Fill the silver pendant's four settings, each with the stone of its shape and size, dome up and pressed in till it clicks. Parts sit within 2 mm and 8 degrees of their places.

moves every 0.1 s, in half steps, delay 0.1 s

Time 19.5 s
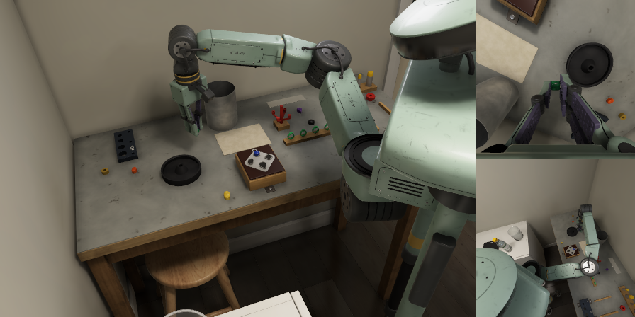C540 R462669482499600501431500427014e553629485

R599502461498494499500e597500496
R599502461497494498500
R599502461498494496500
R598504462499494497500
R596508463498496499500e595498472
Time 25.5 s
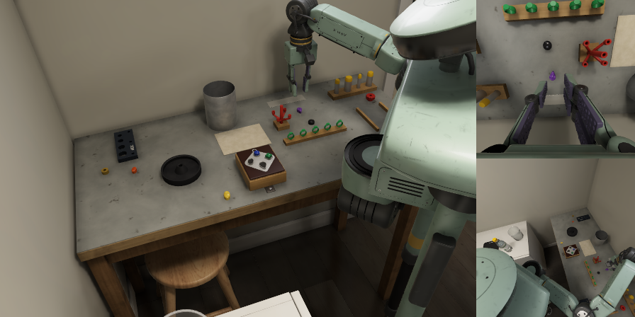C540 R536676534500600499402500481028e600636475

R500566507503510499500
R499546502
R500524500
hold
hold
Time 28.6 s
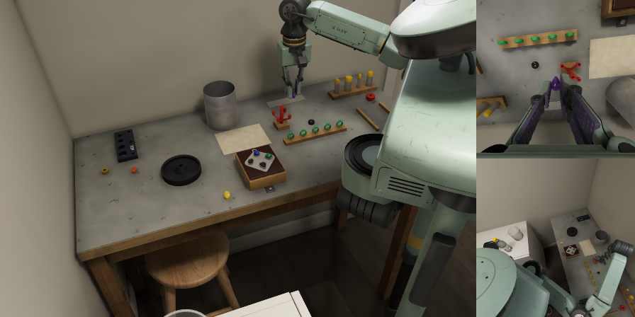C540 R527664514500600501402500481015e602628471

R456500400499496502500
R456500400499496502500
R454502399497494501500
R455502402e483480502
R456502400498496499500e478474501
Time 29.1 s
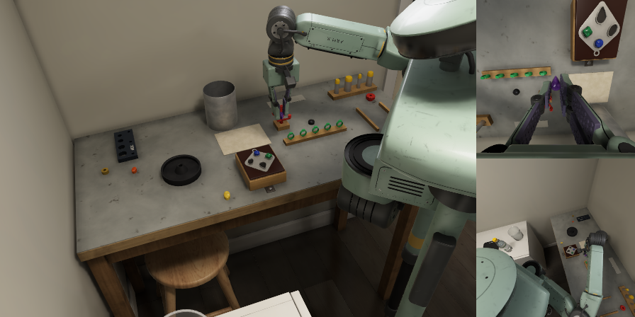C540 R514664486500600500403500476015e601624470

R456502400500496500500e472476504
R455510402499496502500e467488513
R458520409497496501500e458512529
R466538427497496501500e460526532
R476554446
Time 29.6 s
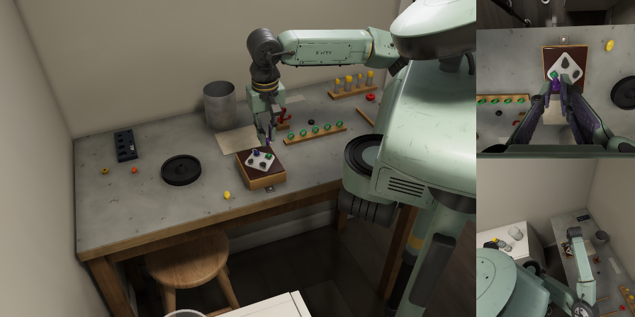C540 R504667463501600501404501473015e593621473

R487552471
R494540490
R500520500
hold
hold
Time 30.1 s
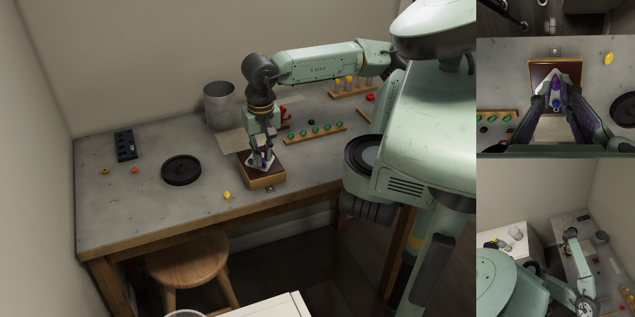C540 R502677458500600500404500473015e589626477

R500500500500498500500
hold
hold
R500504500
R500510500
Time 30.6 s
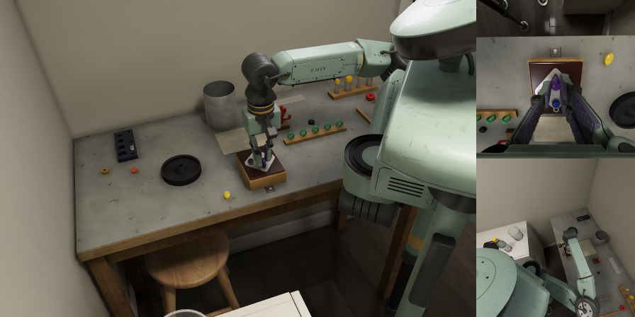C540 R502677457500600500404500472015e590626477

R500510500
R500508500
R500506500
R500506500
hold
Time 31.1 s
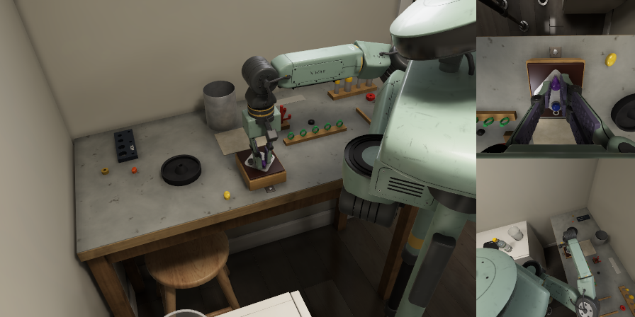C540 R502679457500600500404500472015e590627477

hold
R500506500
R500508500
R500512500
R500514500
R500514500
R500514500
hold
R500512500
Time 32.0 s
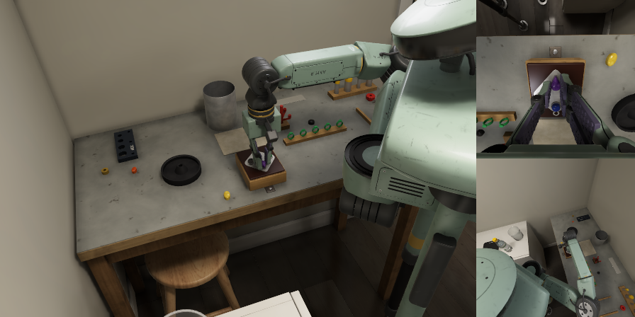C540 R502679458500600500404500472015e590627477

R500506500
R500498500
hold
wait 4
R500498500500500500510
R500500500500500500507
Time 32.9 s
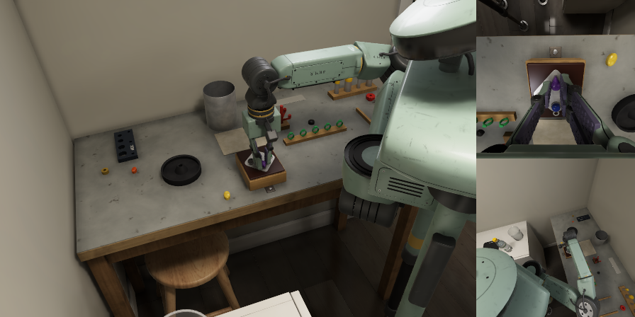C540 R502679458500600500404500472015e590627477

hold
R500498500
R496478500
R486456501500502500506
R455452506500506500500
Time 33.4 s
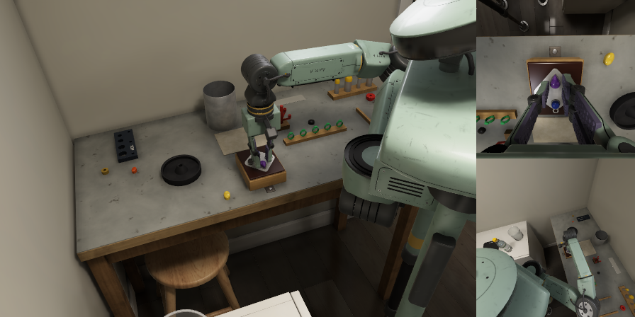C540 R501676458500600500404500472022e589627477

R422462510500512500500
R402478513500516500500e399490527
R394490515500518500500e393500525
R393498517500516500500
R397500514502516501500
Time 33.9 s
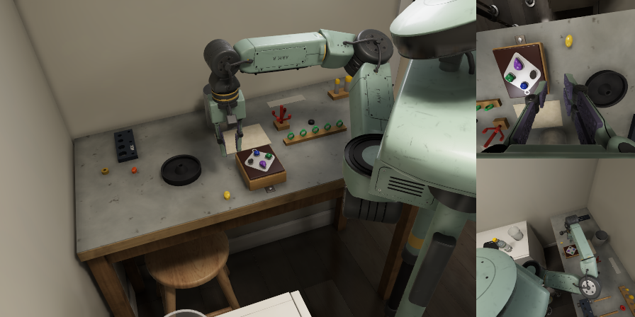C540 R479669461501600499401501484028e568622481

R395500513501518503500
R394502515501518503500
R394502515502516501500
R392502514502516501500
R394502515501518503500
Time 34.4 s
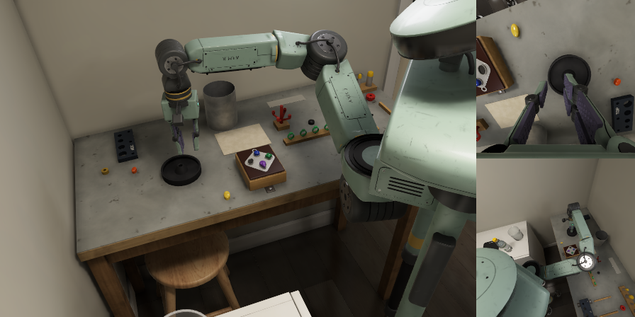C540 R451669464501600499400501500028e541620480

R396502516501518503500
R393504517502518501500
R394510515502518501500
R399524515502516504500
R409540514502516504500
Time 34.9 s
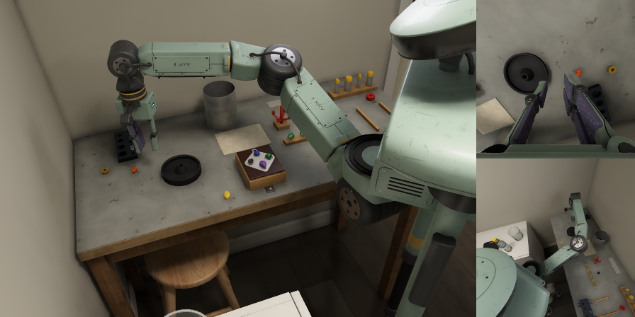C540 R423670468501600499401501516028e514623472

R436560511502514501500
R461570507502512501500
R484564504
R496544502
R499522502
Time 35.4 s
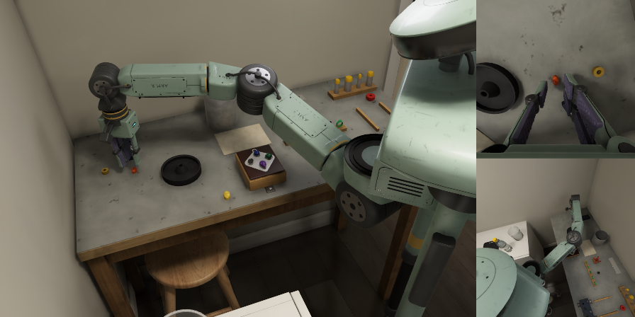C540 R411685470501600500403501525028e500632466

R500508500
hold
hold
R500508500500504500500
R500518500500506500500
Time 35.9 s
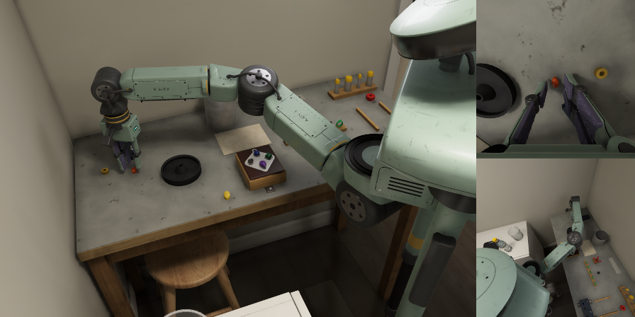C540 R411686470500600500403500525028e500633467

R502520501
R502516501
R500508500
hold
hold
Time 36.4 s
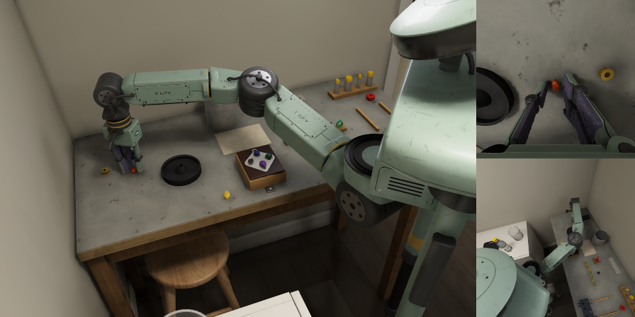C540 R411690470500600500404500528028e501635468

R500500500500500500472
hold
hold
hold
hold
hold
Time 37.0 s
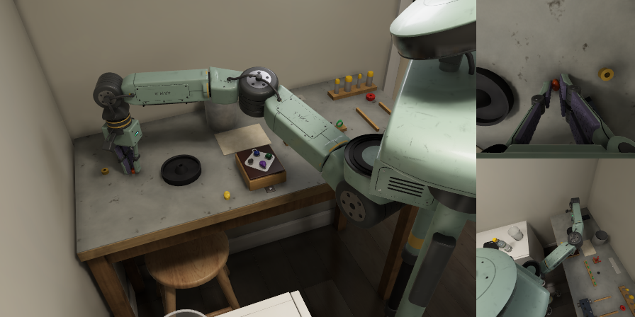C540 R411690470500600500404500528013e501635468

hold
hold
hold
hold
R500476500
R503448499
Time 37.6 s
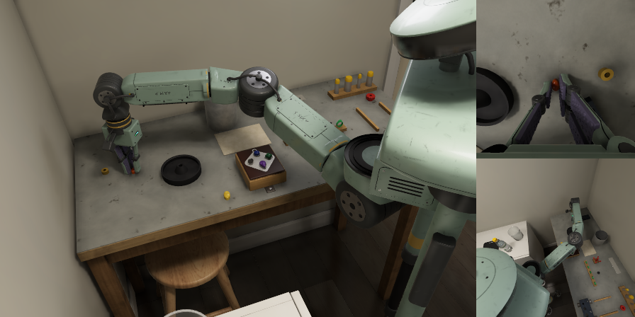C540 R411690470500600500404500528012e501634467

R518422497500498500500
R537412496500496500500
R566426494
R588452491498496499500
R603476490
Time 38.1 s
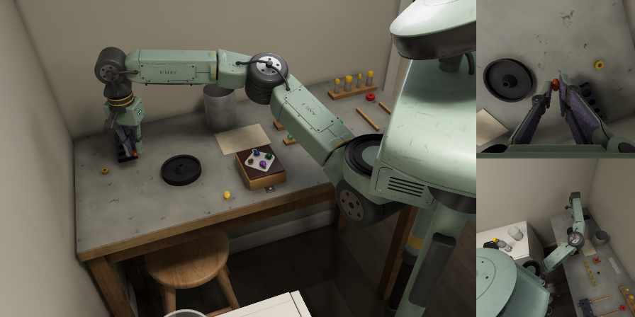C540 R421671469499600501403499526012e513623472

R608492489498496499500
R611500488499496497500e601502540
R611500488498496496500e595512535
R611502488
R611502488498496499500
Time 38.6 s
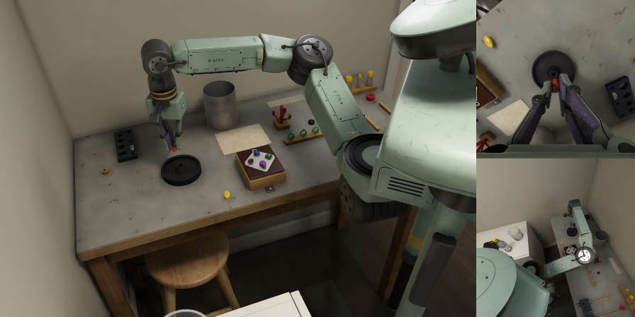C540 R447669466499600501403499522012e535622480

R611502488498496499500
R611502488499496497500
R613504489499496497500
R611506488
R598516490497498498500
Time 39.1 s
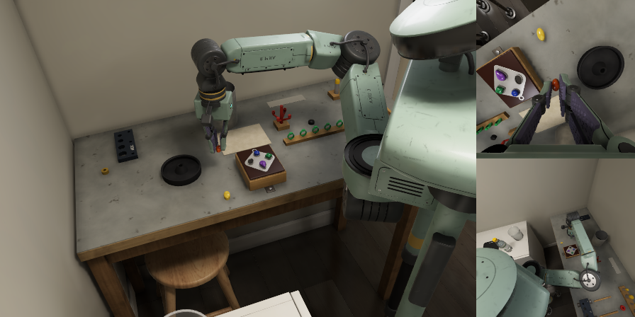C540 R479669463499600501402499518012e569624482

R583528493497496498500
R551536495
R520536498
R503524499
hold
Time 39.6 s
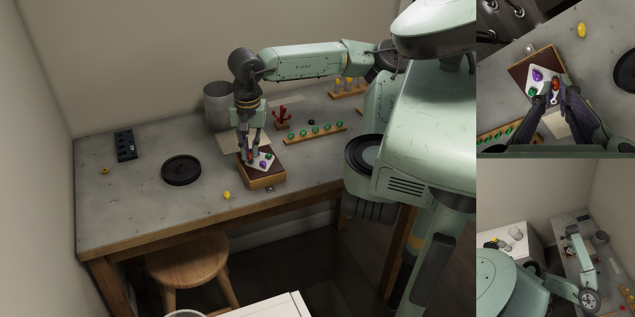C540 R494676461500600500401500517012e581629481

hold
hold
R500504500
R502508501
R502508501
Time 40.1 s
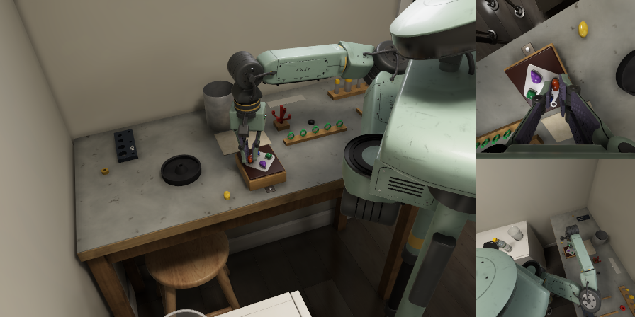C540 R494678461500600500401500517012e581630481

R500508500
R500506500
R500506500
hold
hold
R500506500
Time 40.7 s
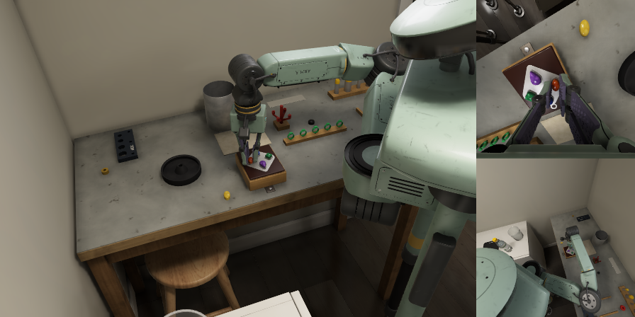C540 R494679461500600500401500517012e581631482

R500510500
R500512500
R500514500
R500516500
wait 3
R501506498
R501500498
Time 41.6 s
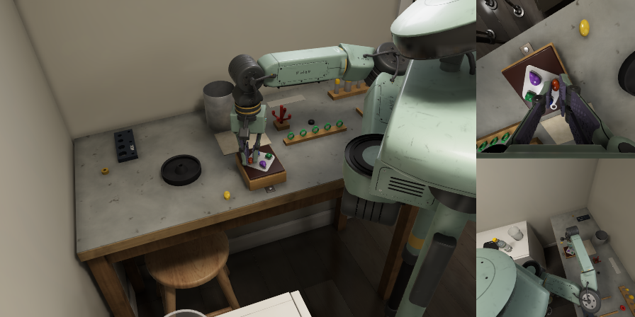C540 R494679461500600500401500517012e581631482

R501498498
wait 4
R501498498500500500510
R501500498500500500507
hold
hold
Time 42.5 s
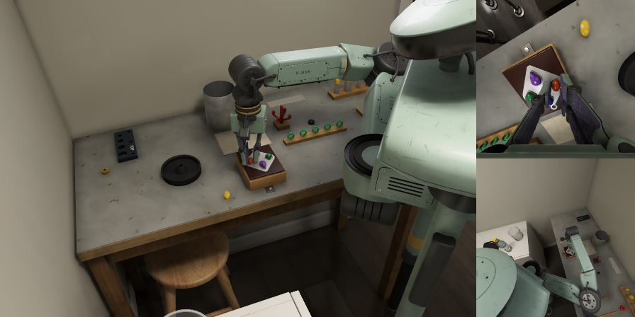C540 R494679461500600500401500517019e582631482

hold
R500496500
R500476500
R501450503500500500540
R506424506e502462485
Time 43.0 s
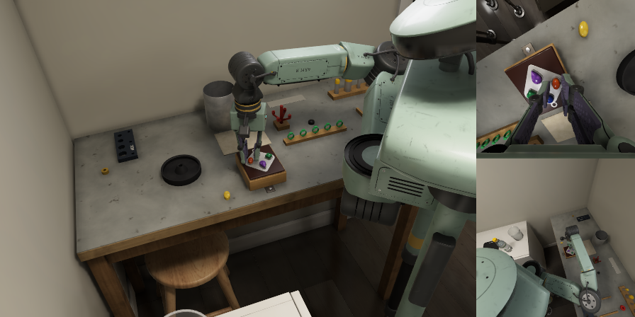C540 R494674461500600500401500517020e581629481

R515408511
R523410516
R527422518
R525444517
R518464513
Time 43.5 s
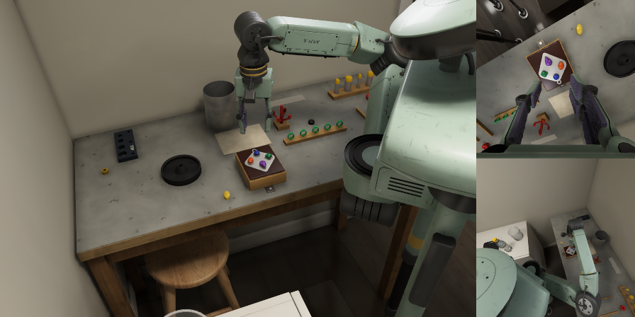C540 R499654465499600500401499517053e584622477

R509482508
hold
hold
R500500500
hold
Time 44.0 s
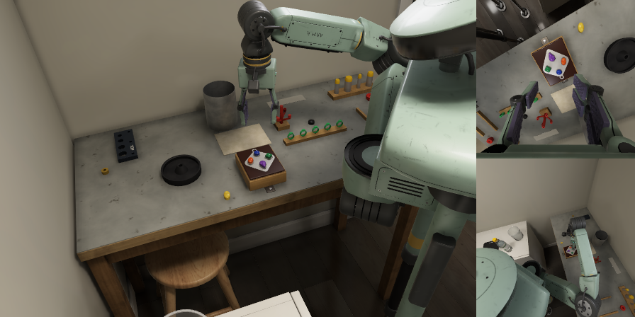C540 R501651466500600500401500517059e585621476

hold
hold
hold
hold
hold
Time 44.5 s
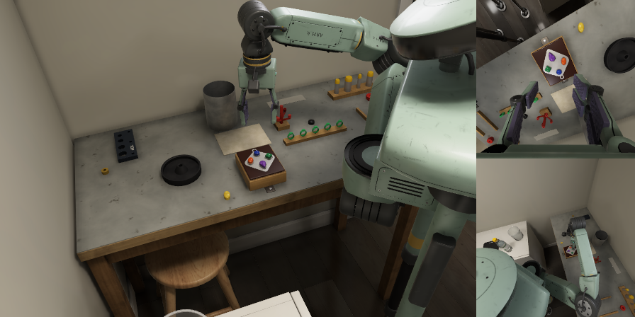C540 R501651466500600500401500517059e585621476

done
